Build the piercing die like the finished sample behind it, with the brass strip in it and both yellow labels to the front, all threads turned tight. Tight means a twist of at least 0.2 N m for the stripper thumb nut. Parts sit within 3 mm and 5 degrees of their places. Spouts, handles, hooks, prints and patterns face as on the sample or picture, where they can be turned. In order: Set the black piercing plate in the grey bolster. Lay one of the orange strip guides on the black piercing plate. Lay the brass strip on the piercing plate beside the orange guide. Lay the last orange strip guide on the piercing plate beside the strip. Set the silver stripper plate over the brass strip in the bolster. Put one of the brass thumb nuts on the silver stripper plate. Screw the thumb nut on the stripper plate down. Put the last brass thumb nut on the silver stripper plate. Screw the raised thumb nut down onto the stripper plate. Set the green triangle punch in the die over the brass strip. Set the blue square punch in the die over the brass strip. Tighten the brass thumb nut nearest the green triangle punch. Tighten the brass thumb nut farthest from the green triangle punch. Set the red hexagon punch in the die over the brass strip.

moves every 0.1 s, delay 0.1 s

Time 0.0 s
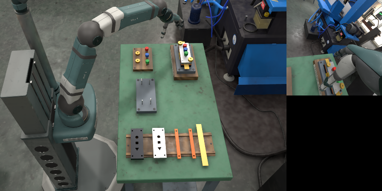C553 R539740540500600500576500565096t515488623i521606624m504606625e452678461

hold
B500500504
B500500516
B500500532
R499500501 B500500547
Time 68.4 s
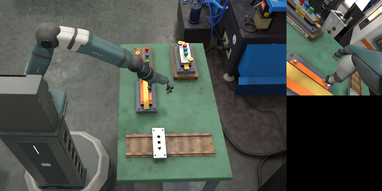C553 R522767463500600500600500503070t515504625i523589626m506589626e414676457

B499500500
B493500500
B482500500
B468500500
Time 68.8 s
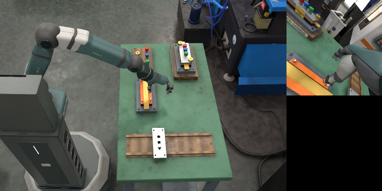C553 R522767463500600500600500503070t515504625i523589626m506589626e414676456

B456500500
B446500500
B440500500
B435500500
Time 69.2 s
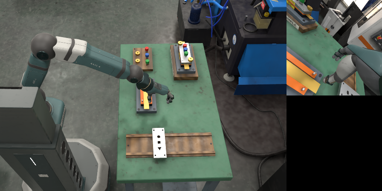C553 R522767446500600500600500503070t515504625i523589626m506589626e413676439

B435500500
B437500500
B444500500
B451500500
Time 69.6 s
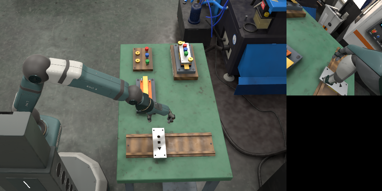C553 R522767418500600500600500503070t515504625i523589626m506589626e413676412

B461500500
B474500500
B488500500
hold
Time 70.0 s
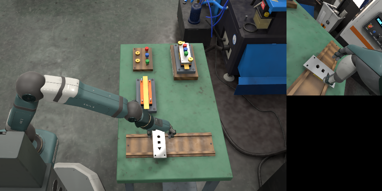C553 R521767401500600500600500503070t515504625i523589626m506589626e413676395

hold
hold
hold
R500510501
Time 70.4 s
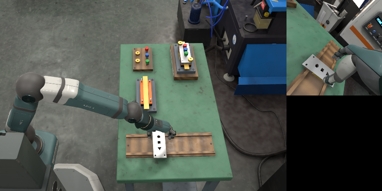C553 R521767401500600500600500503070t515504625i523589626m506589626e413676395

R500520502
R501526502
R500526502
R500522502
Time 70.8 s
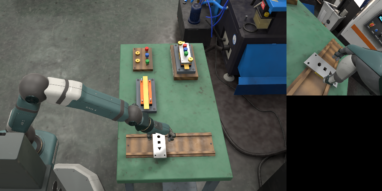C553 R521775402500600500600500503070t515504625i523589626m506589626e417678395

R500519501
R500516500
R499514500
R500508500
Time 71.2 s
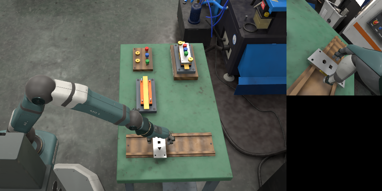C553 R521782402500600500600500503070t515504625i523589626m506589626e420680395

hold
hold
Rt500505500i500496500m500495500
hold
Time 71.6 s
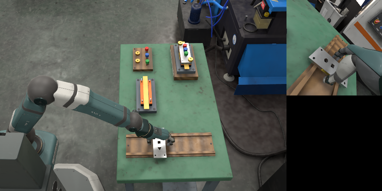C553 R521784402500600500600500503068t515505625i523588626m506588626e421680395

Ri500496500m500495500
Rt500504500i500496500m500495500
Rt500504500i500496500m500495500
Rt500504500i500496500m500495500
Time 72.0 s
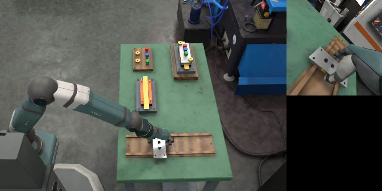C553 R521784402500600500600500503058t515510625i523583626m506582626e421680395

Rt500504500i500496500m500498500
Rt500499500i500495500m500500499
Rt500505500i500498500m500496499
Rt501516498i500493499m500490498
Rt502527495i499488498m500486497
Rt502529494i499486498m500485497
Rt502530493i499484497m499483496
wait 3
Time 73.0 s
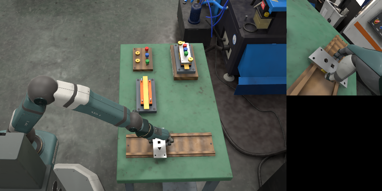C553 R522784402500600500600500503050t515514624i524579625m506579625e421680395

hold
R499490500
R497480500
R488471500
R478466501
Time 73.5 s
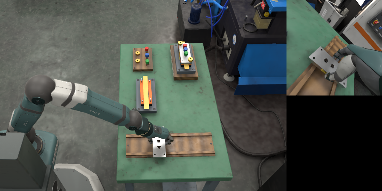C553 R521780402500600500600500503050t515514625i524579625m506579626e419679395

R471469501
R470475501500500500500
R475483501
R484488501
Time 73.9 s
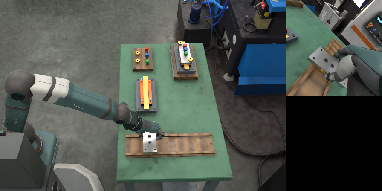C553 R509769402500600500600500503050t515514625i524579625m506579626e405673395

R492493500
hold
hold
hold
B503500500
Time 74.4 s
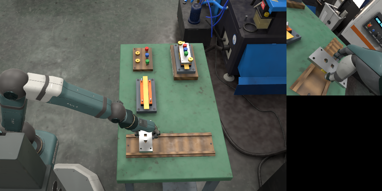C553 R506768402500600500600500503050t515514625i524579625m506579626e400672395

B511500500
B523500500
B536500500
B547500500
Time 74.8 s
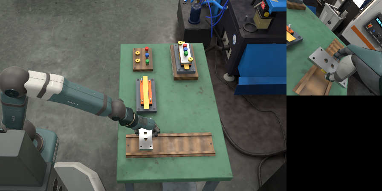C553 R506768406500600501600500503050t515514625i524579625m506579626e400672399

B555500500
B562500500
B566500499
B567500499
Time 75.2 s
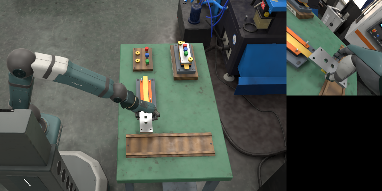C553 R506768429500600500600500503050t515514625i524579625m506579626e401672421

B565500500
B561500500
B555500500
B548500499
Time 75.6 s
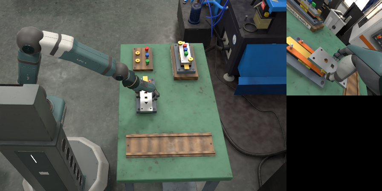C553 R507768456500600500600500503050t515514625i524579625m506579626e401672448

B537500500
B525500500
B512500500
hold
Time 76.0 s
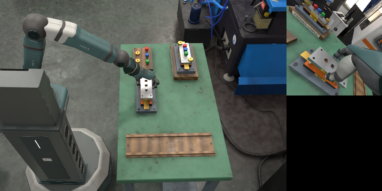C553 R507768473500600500600500503050t516514625i524579625m506579626e401672465

hold
hold
hold
hold
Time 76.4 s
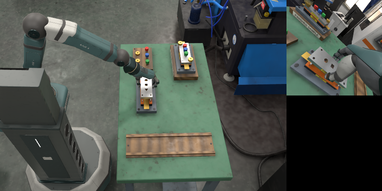C553 R507768473500600500600500503050t515514625i524579625m506579626e401672466

hold
R499499497
R499501495499499500500
R499501495
hold
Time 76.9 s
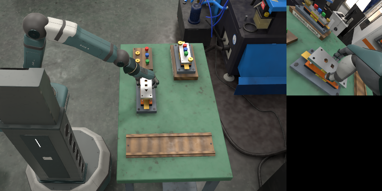C553 R507769472500600499600500504050t515514625i524579625m506579626e402672465

R500497499500500500500
R500497500
hold
R499499500
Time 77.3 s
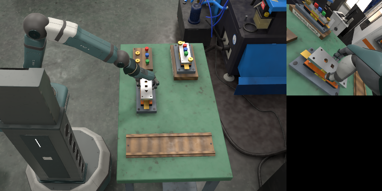C553 R507769471500600499600500504050t515514625i524579625m506579626e402672465

R499500500
R500501500
R500501500
hold
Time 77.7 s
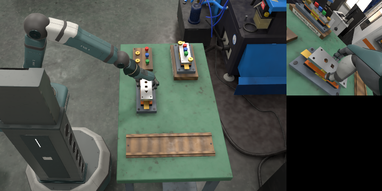C553 R507770471500600499600500503050t515514625i524579625m506579626e403672465

hold
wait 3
R499501500
R499505500
R500507500
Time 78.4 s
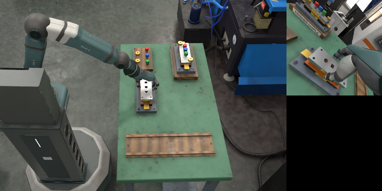C553 R507771471500600499600500503050t515514625i524579625m506579626e403672465

R500506500
R499507500
R500508500t501523496i499489499m500488498
R500505500t500508499i500496499m500496499
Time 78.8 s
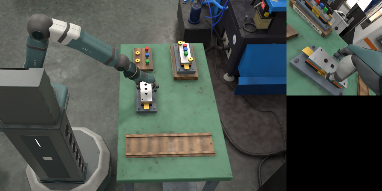C553 R507775471500600499600500503050t515514625i524579625m506579626e405673465

Rt500499500i500501500m500501500
Rt500497500i500503500m500503500
Rt500496500i500505500m500505500
Rt500492500i500510500m500509500
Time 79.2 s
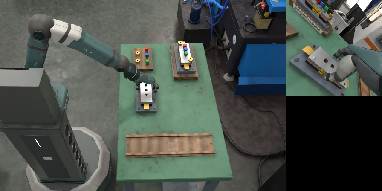C553 R507776471500600499600500503054t515511625i524581625m506581626e406673465

Rt500494500i500506500m500506500
Rt500498500i500502500
hold
hold
R500488500
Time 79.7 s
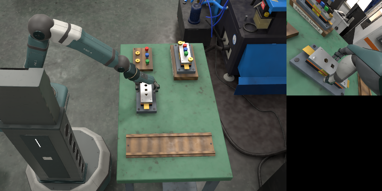C553 R507776471500600499600500503067t515505625i524588625m506588626e406673465

R500476500
R499473500
R500478500
R500488500
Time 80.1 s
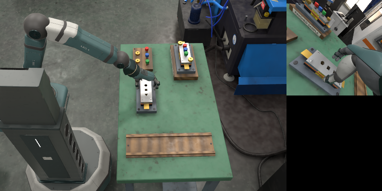C553 R507769471500600499600500503067t515506625i524588625m506588626e402672465

hold
hold
hold
Ri500501500m500499499
Rt500496500i498505501m499488496
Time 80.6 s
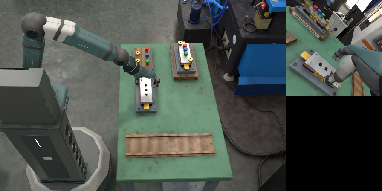C553 R507766471500600499600500503067t515506625i524588625m506588626e400672465

Rt500490500i495512500m499466480
Rt500485499i494512499m499461462
Rt500486498i494512497m500472460
Ri498507498m500490474
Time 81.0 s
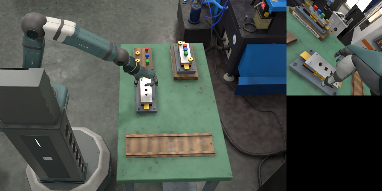C553 R507766471500600499600500503068t515491624i518602625m505546589e400672465

Ri498504499m501497490
Rt500499500m501499494
Rm501500495
R500500503500499500500t500513502i499487502m500500496
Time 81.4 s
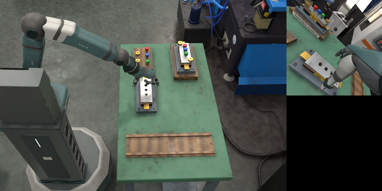C553 R507766471500600499600500503072t515487623i516606623m506544577e400672465

R497500514500497500500t500512502i499482502
R495500528500494500500t500514501i500484501
R492500543500491500500t500510500i500488500
R490500552500489500500t500509499i500489500
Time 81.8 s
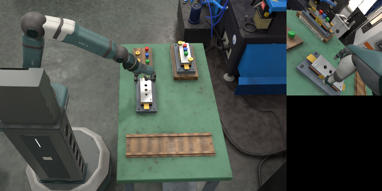C553 R506766479500600499600500510048t515502625i515588625m506544574e400671466

R489500557500488500500t500509499i500488500
R489500558501488500500t500510500i500489500
R489501558501488500500t500511500i500495500
R489501558501488500500t500501500
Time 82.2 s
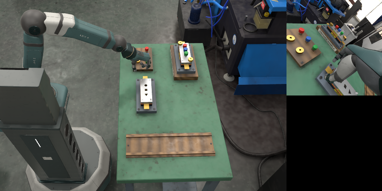C553 R501766501500600499596500527030t515514624i515574626m506543574e399671470

R489500558501488500500t500508499i501489498m500500499
R489500554501489500500t500503500i500498500m500500501
R491500542500492500500t500504500m500500501
R494500529500494500500t500507499i500496499m501500500
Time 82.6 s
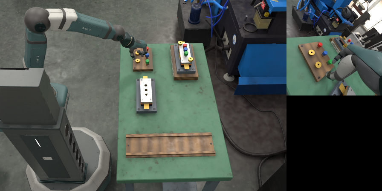C553 R497766523500600500591500542021t515520624i516569625m506543574e401672474

R496500516t500501500i500502500m500501500
hold
hold
hold
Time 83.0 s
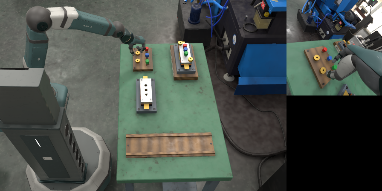C553 R496766528500600500589500545020t515522624i516571625m506544574e402673476

R500513501m500499500
R499526501
R499530501
R499526500
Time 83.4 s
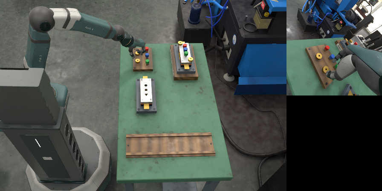C553 R495773528500600500589500545021t515522624i516572625m506543574e404674478

R500522500
R500519500
R500511500
hold
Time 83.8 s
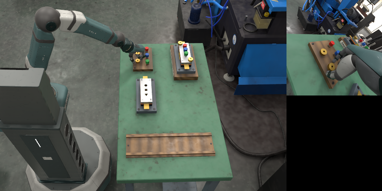C553 R495782528500600500589500545021t515522624i516572625m506543574e408676480

hold
R500500500t500504500i500496500
hold
Rt500504500i500495500
Rt500504500i500495500
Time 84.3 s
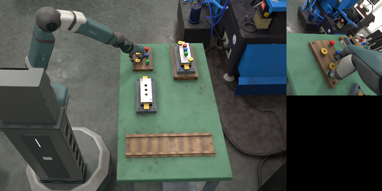C553 R495782528500600500589500545017t515524624i516569625m506543574e409676480

hold
Rt500503500i500495500
Rt499500500i500499500
Rt500505499i500494498m500500499
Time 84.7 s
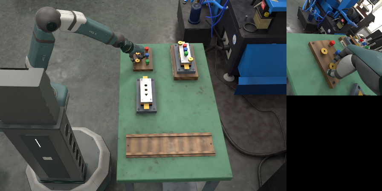C553 R495782528500600500589500545012t516527624i516566626m506543574e409676480

Rt501510498i501490497m500500497
Rt501513496i501488496
Rm500500497
Rt501513497i502488497m500500497
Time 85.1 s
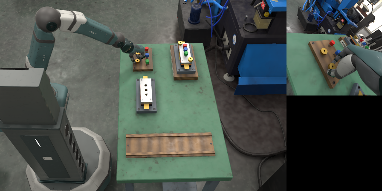C553 R495782528500600500589500545010t515528624i515564625m506543572e409676480

Rt501513497m500500497
Rm500500497
hold
R500498500m500500497
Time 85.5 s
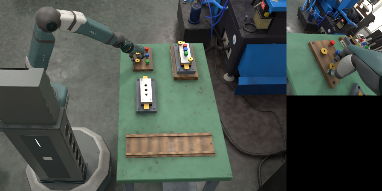C553 R495782528500600500589500545010t515529624i516564625m506543568e409676480

R500488500
R500475499500501500500i501487496m500500497
R501462495
R502458488500503500500
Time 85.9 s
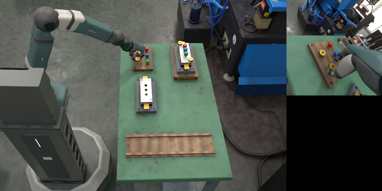C553 R495777528500600500589500545010t515529624i516564625m506543565e406675479

R506468474500506500500m500501498
R509482460500509500500
R512493451500511500500
R512498447499511500500
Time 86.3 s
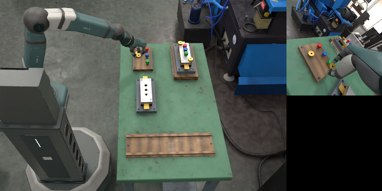C553 R498764519500600501593500538010t515529624i515564625m506544563e400672473

R512500447499511500500
R512500446499512500500
R512500446500512500500
R512500446500512500500
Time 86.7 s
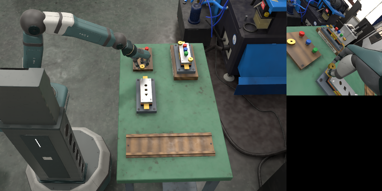C553 R503763498500600500597500522010t515529624i515564625m506544562e398671469

R512500446499511500500
R512500445499511500500
R512500446499511500500
R512500448500511500500
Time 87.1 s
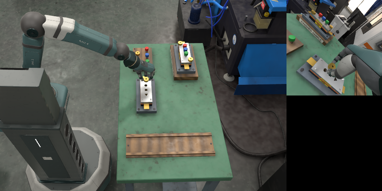C553 R508763476500600500600500506010t515529624i515564625m506544562e400671466

R510503455500509500500
R507506465500507500500
R504511478
R501513489499502500500
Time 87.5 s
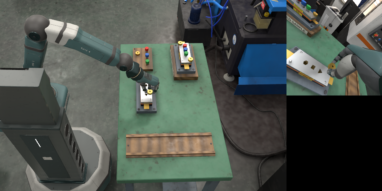C553 R512765459500600500600500492010t515529624i515564625m506544562e404673463

R500509496
R500503498
R500500499
hold
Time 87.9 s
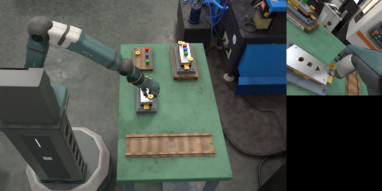C553 R512768456499600500600501491010t515529624i515564625m506544562e406673462

hold
R500500501499499499500
R500501501
R500502501
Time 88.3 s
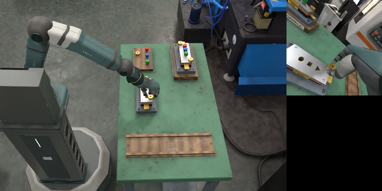C553 R512768456500600499600500492010t515529624i515564625m506544562e406673462

R500503500
R500504500500499500500
R500505500
R500506500
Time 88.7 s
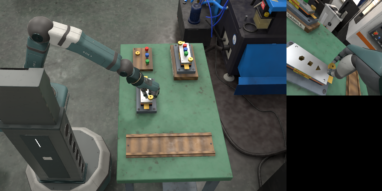C553 R512769456501600499600499492010t515529624i515564625m506544562e406673462

R500506500
R500503500500500500500
hold
R499501500
hold
